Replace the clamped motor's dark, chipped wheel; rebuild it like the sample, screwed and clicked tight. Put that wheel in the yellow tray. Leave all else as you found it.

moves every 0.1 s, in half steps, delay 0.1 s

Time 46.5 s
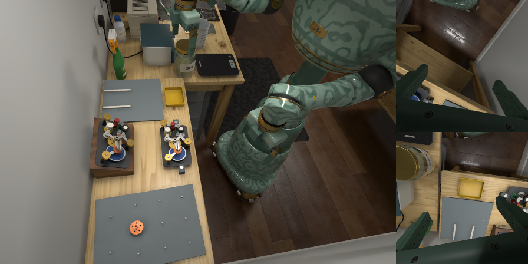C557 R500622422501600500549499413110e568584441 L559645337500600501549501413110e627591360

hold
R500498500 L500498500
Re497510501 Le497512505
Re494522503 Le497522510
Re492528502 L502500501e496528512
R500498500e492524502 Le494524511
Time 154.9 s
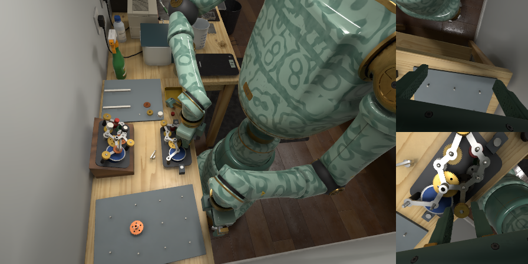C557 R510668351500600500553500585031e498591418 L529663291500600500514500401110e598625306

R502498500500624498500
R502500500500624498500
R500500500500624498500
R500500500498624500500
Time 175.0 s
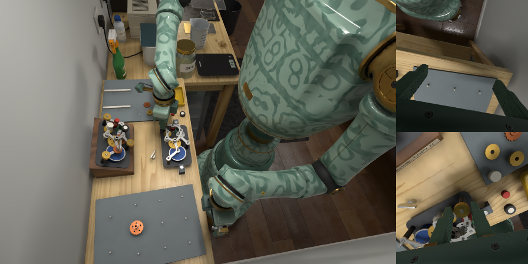C557 R487669369500600500527500596031e494585435 L529663291500600500514500401110e598625306

R500498500498624500500e500500502
R500500500498624500500
R500500500498624498500
R502500500498624498500
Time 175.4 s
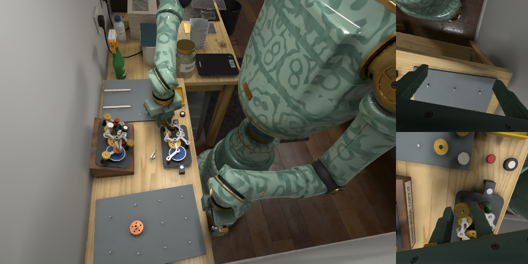C557 R487668369500600500592500539031e494585435 L529663291500600500514500401110e598625306

R502498500498624498500
R502498500500624498500
R500500500500624498500
R500500500498624500500
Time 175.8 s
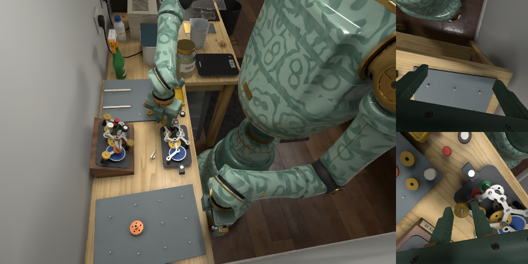C557 R487668369500600500588500452031e495587436 L529663291500600500514500401110e598625306

R500500502498624500500e502502502
R502500502500624500500
R500498500500624498500
R502498500498616498500
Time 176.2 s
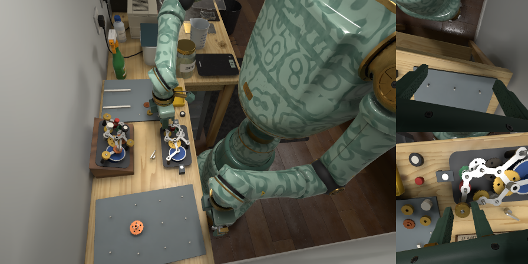C557 R487669369500600500518500402031e495588436 L529663291500600500514500401110e598625306

R500498500498576500500
R500500500500522500482
R500500500500456500500
R502500500500406502500
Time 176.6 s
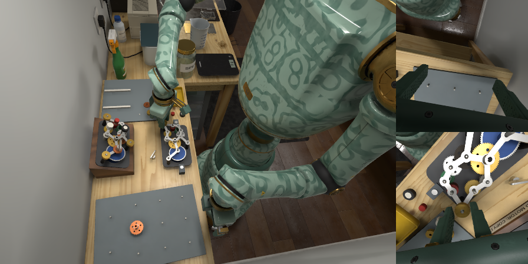C557 R487668369500600500463500407028e496589436 L529663291500600500514500401110e598625306

R502500500502380502500
R502500500502374502500
R502500500502376500500
R502500500502376500500
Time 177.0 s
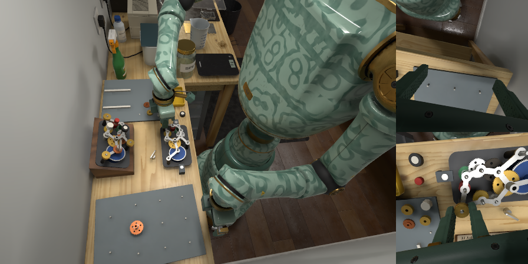C557 R487668369500600500529500404023e495588436 L529663291500600500514500401110e598625306

R502500500502376502500
R502500500502374502500
R502500500502374502500
R502500500502376502500
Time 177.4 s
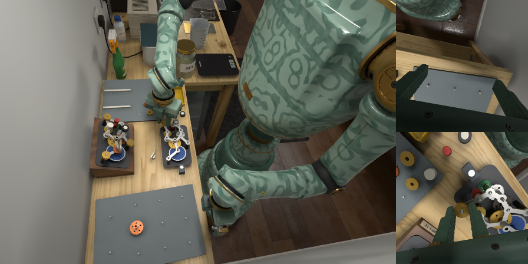C557 R487668369501600499596499473023e495587436 L529663291500600500514500401110e598625306

R502500500502376502500
R502500500502374502500
R502500500502374502500e495488495
R502500500502374502500
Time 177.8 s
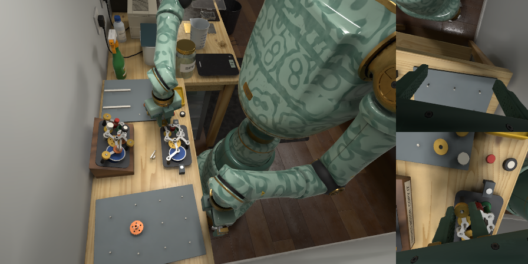C557 R487668369501600500581499559023e494586435 L529663291500600500514500401110e598625306

R502500500500374502500
R502500500500376502500
R502500500500376502500
R502500500502376502500
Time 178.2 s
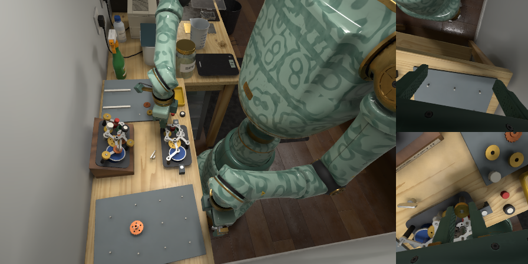C557 R487668369500600500504500600023e493584435 L529663291500600500514500401110e598625305

R502500500502374502500
R502500500502374500500
R502500500502376500500
R502500500502384502500
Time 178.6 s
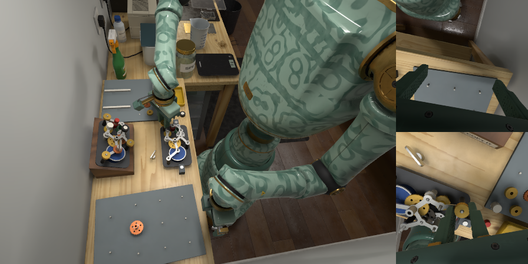C557 R487668369500600500425500566023e493583434 L529663291500600500514500401110e598625305

R502500500500424502500
hold
R502500500500494500500
hold
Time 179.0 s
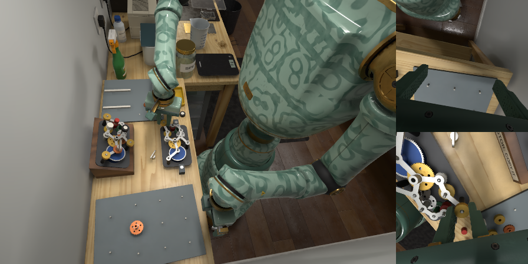C557 R487668369500600500401500516023e493583434 L529663291500600500514500401110e598625305

hold
R502500500500502500510
R502500500500512500508
R502498500500554500500
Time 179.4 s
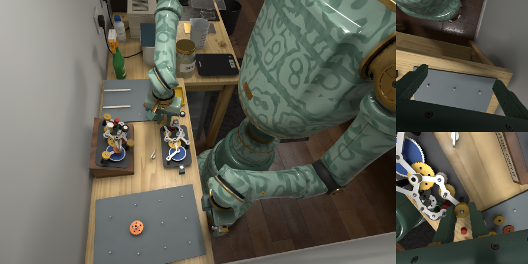C557 R487668369500600500401500515032e493583434 L529663291500600500514500401110e598625305

R500498500500596500500
R498500500500618500500
R500500500498624498500
R500498500498624498500e500500502
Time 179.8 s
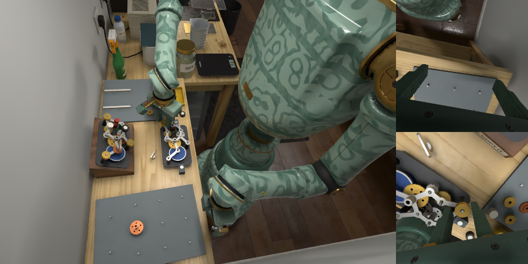C557 R487668369500600500425500566031e493584434 L529663291500600500514500401110e598625305

R500498502500624500500
R500498500500624500500
R502500500498624498500
R500500500498624498500
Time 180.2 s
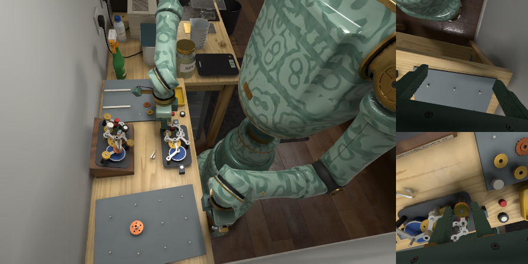C557 R487668369500600500505500600031e493584435 L529663291500600500514500401110e598625305

R500500500500624500500
R500500500500624500500
R502500500498624498500e500500500
R502500500498624498500
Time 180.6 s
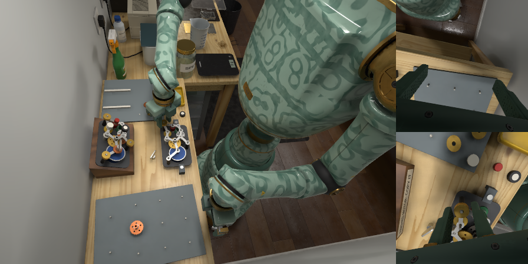C557 R487668369500600500581500559031e494585435 L529663291500600500514500401110e598625306

R500498500500624498500
R500498500500626500500
R500498500498624500500
R502500500498624500500
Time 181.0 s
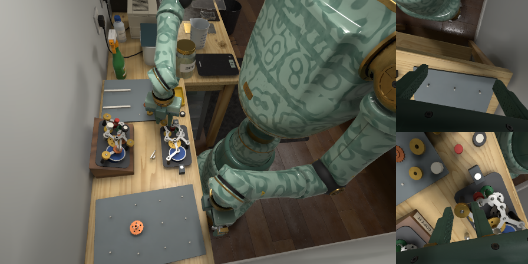C557 R487668369500600500596500473031e494586435 L529663291500600500514500401110e598625305

R500500500498624498500
R500500500498624498500
R500500500498624498500
R500498500500624500500e500502500
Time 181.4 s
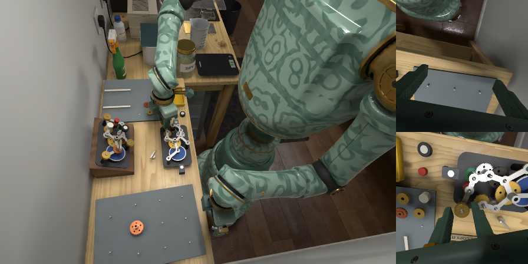C557 R487668369500600500539500408031e495588436 L529663291500600500514500401110e598625305

R500498500500616500500
R500500500500576500500
R500500500498524500482
R500498500500456500500
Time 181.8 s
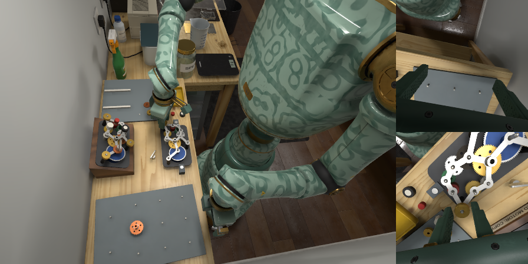C557 R488668369500600500468500405031e496588436 L529663291500600500514500401110e598625306

R502498500500404500500
R502498500502380502500
R502498500502376502500
R502498500502374500500
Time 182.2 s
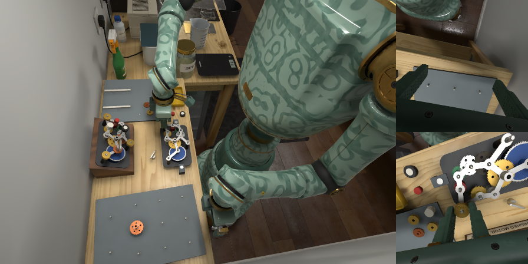C557 R487668369500600500506500400024e495588436 L529663291500600500514500401110e598625306

R502498500502374500500
R502498500502376502500
R502498500502376502500
R502498500502374502500
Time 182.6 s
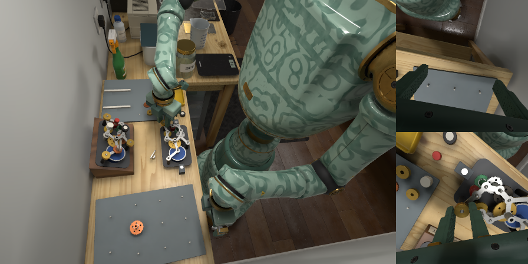C557 R487668369500600499588499452024e495587436 L529663291500600500514500401110e598625306

R502498500502374502500
R502498500502376502500
R502498500502374502500
R502498500501374504500
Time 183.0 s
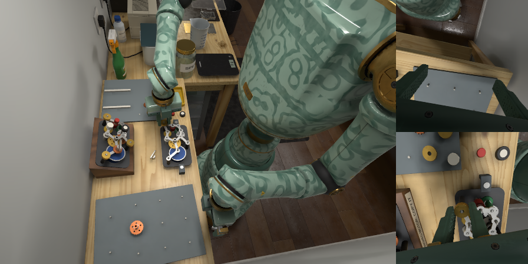C557 R487668369501600500596499529024e494586436 L529663291500600500514500401110e598625306

R502498500501376504500e495488497
R502498500500376502500
R502498500500376500500
R502498500500374502500
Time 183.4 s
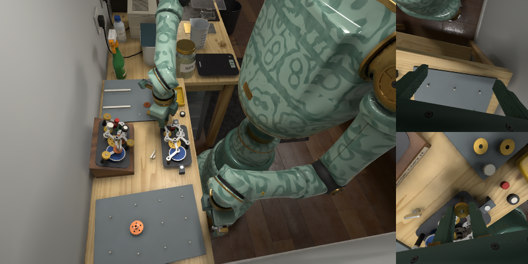C557 R487668369500600500527500596024e493584435 L529663291500600500514500401110e598625305

R502498500502374502500
R502498500502376502500
R502498500502376500500
R502498500502376500500
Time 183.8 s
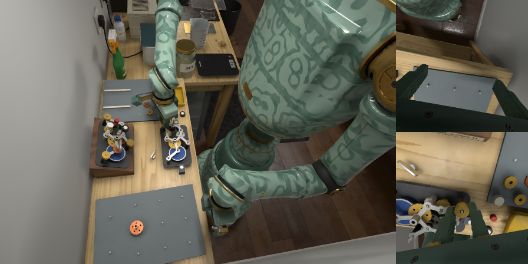C557 R487668369500600500450500587024e493583435 L529663291500600500514500401110e598625305

R502498500502382500500
R502498500502424502500
hold
R502498500500496500500
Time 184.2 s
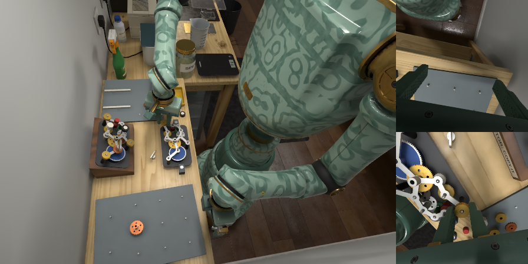C557 R487668369500600500402500517024e493583434 L529663291500600500514500401110e598625305

hold
hold
R502498500500502500510
R502498500500510500507
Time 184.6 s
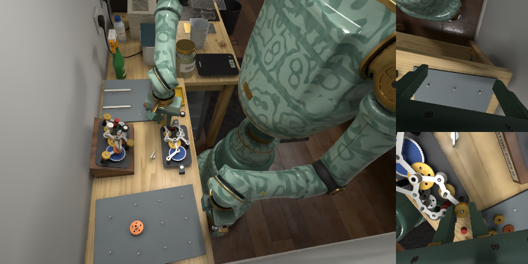C557 R487668369500600500401500515024e493583434 L529663291500600500514500401110e598625305

R502498500500552500500
R500500500500596500500
R500500500498620500500
R500500500498624500500
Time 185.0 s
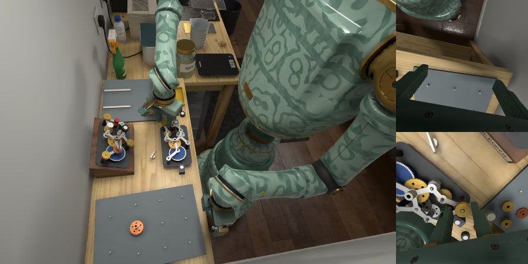C557 R488668369500600500418500558031e493583434 L529663291500600500514500401110e598625305

R500500502498624498500
R500500500498626498500e498498498
R500498500500624498500
R500498500500624500500
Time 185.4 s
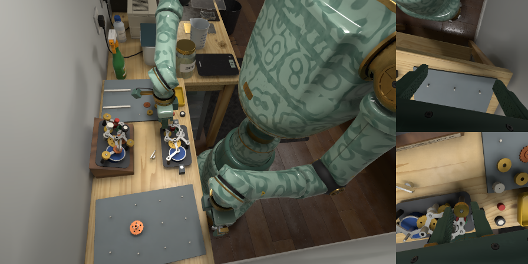C557 R488668369500600500483500599031e493584435 L529663291500600500514500401110e598625305

R502500500500624500500
R500500500498624500500
R500498500498624498500
R500498500498624498500
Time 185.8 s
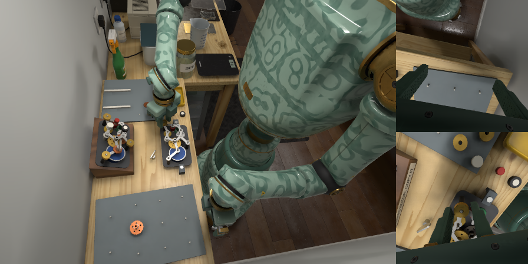C557 R487668369500600500574500567031e494585435 L529663291500600500514500401110e598625305

R500500500500624498500
R500500500500624500500
R502500500498624500500
R502498500498624500500
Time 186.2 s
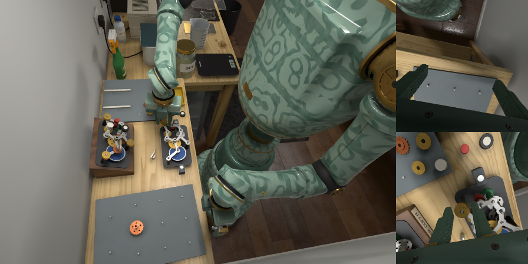C557 R487668369500600500599500484031e494586435 L529663291500600500514500401110e598625305

R500498500498624498500e500500500
R500500500498626498500
R500500500498624498500
R500500500498624500500
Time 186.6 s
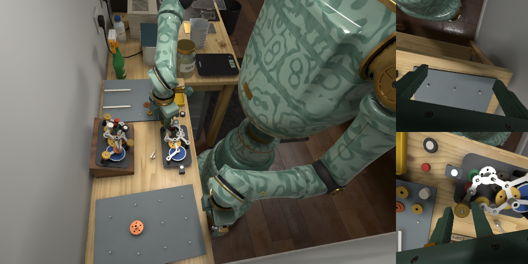C557 R487668369500600500559500419031e495587436 L529663291500600500514500401110e598625305

R500498502500624500500
R502498500500616498500
R500498500498576500500
R500500500500524500482
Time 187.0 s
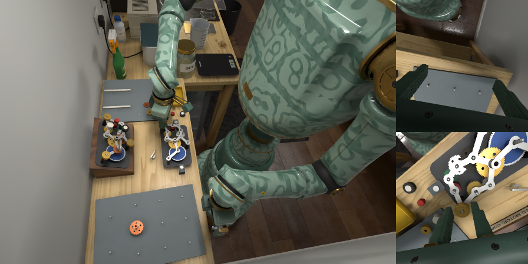C557 R488668369500600500468500405031e496588436 L529663291500600500514500401110e598625305

R500500500500458500500
R502500500502406500500
R502500500502380502500
R502500500502376502500
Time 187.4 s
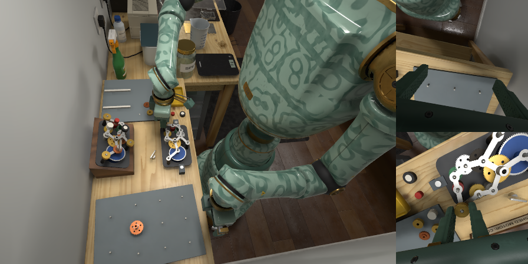C557 R487668369500600500506500400024e496588436 L529663291500600500514500401110e598625305

R502500500502376500500
R502500500502376500500e493488496
R502500500502376500500
R502500500502376502500
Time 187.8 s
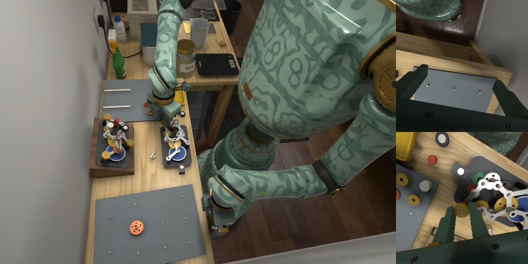C557 R487668369500600499581499442024e495586436 L529663291500600500514500401110e598625305

R502500500502376502500
R502500500502376502500
R502500500502376502500
R502500500502376502500
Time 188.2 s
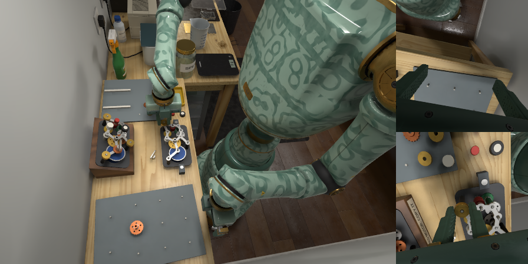C557 R487668369501600500599499516023e494585435 L529663291500600500514500401110e598625305

R502500500500378502500
R502500500500378502500
R502500500500376502500
R502500500500376502500
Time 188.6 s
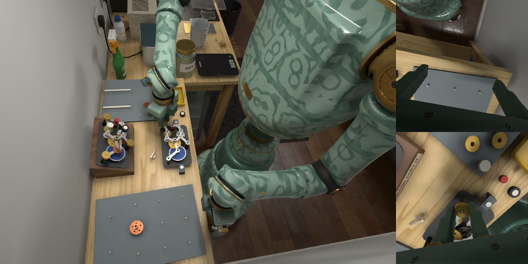C557 R487668369500600500550500587023e493584435 L529663291500600500514500401110e598625305

R502500500500376502500
R502500500502376502500
R502500500502376502500
R502500500502378500500
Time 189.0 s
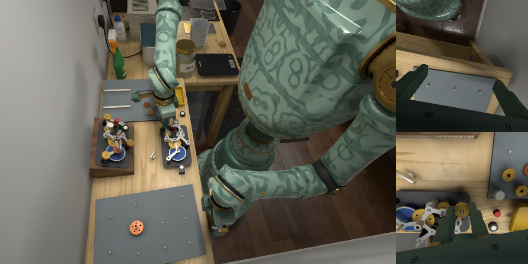C557 R487668369500600500464500593023e493584435 L529663291500600500514500401110e598625306

R502500500502376500500
R502498500502384500500
R502496500500426500500
R502492500500472500500
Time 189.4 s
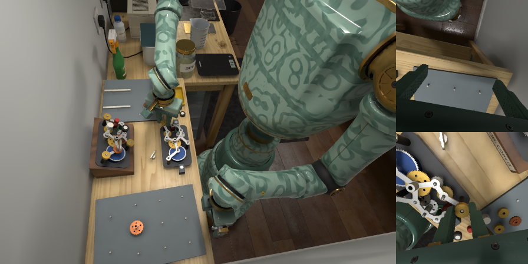C557 R487668369500600501405500533023e493583434 L529663291500600500514500401110e598625306

hold
R502496500500500500500
hold
hold
R502478500
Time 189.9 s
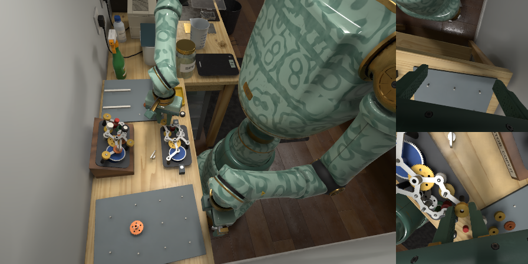C557 R487667369500600500402500520023e492582435 L529663291500600500514500401110e598625305

R499460506
R491470535500506500500
R482494566500514500500
R477516587500518500500
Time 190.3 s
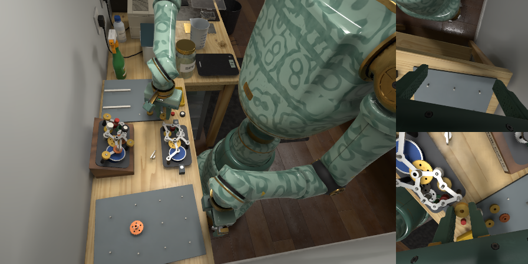C557 R486662374500600500403500523023e491579438 L529663291500600500514500401110e598625306

R476526593500518500500
R476534593500518500500
R475538589500516500500
R477544587500516500500
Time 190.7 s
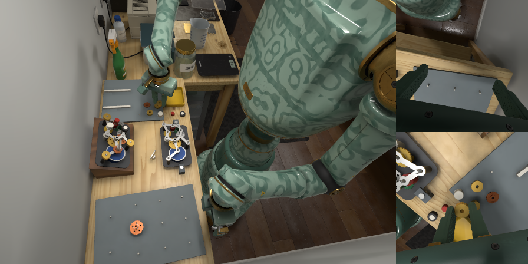C557 R482666390500600500406500534023e494579454 L529663291500600500514500401110e598625306

R476546583502518500500
R482546564500518500500
R489542541500516500500
R496530520500510500500
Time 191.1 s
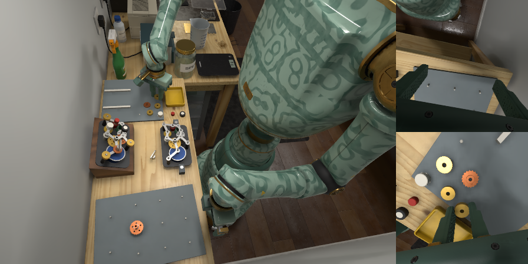C557 R477677408500600500412500547023e499581463 L529663291500600500514500401110e598625306

R499518506
R500510500
R500508500e497500493
Re497498495
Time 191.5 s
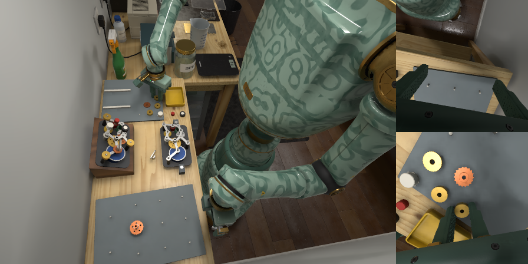C557 R477681409500600500413500550023e500584463 L529663291500600500514500401110e598625305

hold
hold
hold
R502502500
R502500500500500500510
